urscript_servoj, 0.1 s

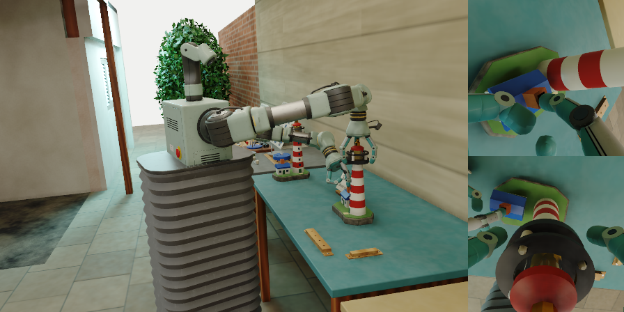R joints 104 32 -106 76 -108 102 -42, 589 -223 255, 0 1 -100, -61 -79 -1, 93, tips 0 -53 147, 48 28 147, -48 28 147. L joints 73 -1 -83 34 -78 71 -96, 618 -130 120, -6 -75 -66, -5 -66 75, 9, tips 0 0 147, 16 -10 108, -16 -9 109. Torso joints 415. Base. Camera -413 -1356 643, 38 89 -23, 91 -41 -7
servoj([1.8129, 0.5621, -1.8429, 1.3274, -1.8890, 1.7799, -0.7362]) # right
rq_move(88) # right
set_thumb([0.000, -0.053, 0.147]) # right
set_index([0.048, 0.028, 0.147]) # right
set_middle([-0.048, 0.028, 0.147]) # right
servoj([1.2678, -0.0138, -1.4416, 0.5994, -1.3546, 1.2325, -1.6788]) # left
rq_move(238) # left
set_thumb([0.000, 0.000, 0.147]) # left
set_index([0.016, -0.010, 0.108]) # left
set_middle([-0.016, -0.009, 0.109]) # left
set_torso([0.415])
set_base([0.000, 0.000, 0.0000])

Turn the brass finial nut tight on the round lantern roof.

servoj([1.8123, 0.5601, -1.8434, 1.3215, -1.8880, 1.7805, -0.7406]) # right
rq_move(99) # right
set_thumb([0.000, -0.052, 0.147]) # right
set_index([0.044, 0.026, 0.147]) # right
set_middle([-0.044, 0.025, 0.147]) # right
servoj([1.2584, -0.0261, -1.4490, 0.5749, -1.3616, 1.2329, -1.6901]) # left
rq_move(227) # left
set_thumb([-0.001, -0.009, 0.142]) # left
set_base([0.000, 0.000, -0.0005])
